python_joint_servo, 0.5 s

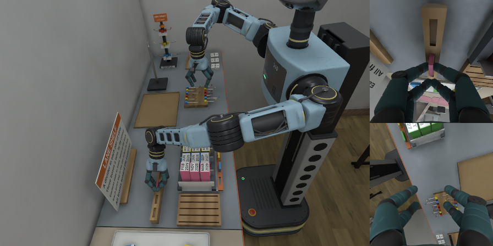R joints 114 52 -100 123 -73 90 -89, 382 -162 1072, 0 0 -100, 93 -37 -1, 49, tips 19 -33 131, 19 32 131, -19 32 131, -19 -33 131. L joints 90 14 -123 57 -99 74 -136, 611 232 868, 16 45 -88, -99 11 -12, 2, tips 18 9 130, 19 -10 130, -19 -5 131, -19 5 130. Torso joints 725. Base. Camera 423 694 1656, 5 -72 -70, -99 5 -12
right.servo_j([1.986, 0.914, -1.743, 2.142, -1.272, 1.571, -1.561])
right.gripper.move(0.049)
right.move_thumb(0.019, -0.033, 0.131)
right.move_index(0.019, 0.032, 0.131)
right.move_middle(-0.019, 0.032, 0.131)
right.move_ring(-0.019, -0.033, 0.131)
left.servo_j([1.564, 0.246, -2.155, 0.995, -1.727, 1.293, -2.365])
left.gripper.move(0.002)
left.move_thumb(0.018, 0.009, 0.130)
left.move_index(0.019, -0.010, 0.130)
left.move_middle(-0.019, -0.005, 0.131)
left.move_ring(-0.019, 0.005, 0.130)
torso.move(0.725)
base.move(0.000, 0.000, 0.000)

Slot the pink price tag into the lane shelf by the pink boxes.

right.servo_j([1.987, 0.915, -1.742, 2.143, -1.272, 1.571, -1.560])
right.gripper.move(0.050)
right.move_index(0.019, 0.033, 0.131)
right.move_middle(-0.019, 0.033, 0.131)
left.servo_j([1.641, 0.298, -2.149, 1.117, -1.723, 1.338, -2.331])
left.gripper.move(0.000)
left.move_thumb(0.018, -0.014, 0.117)
left.move_index(0.019, 0.025, 0.106)
left.move_middle(-0.019, 0.028, 0.104)
left.move_ring(-0.019, -0.027, 0.105)
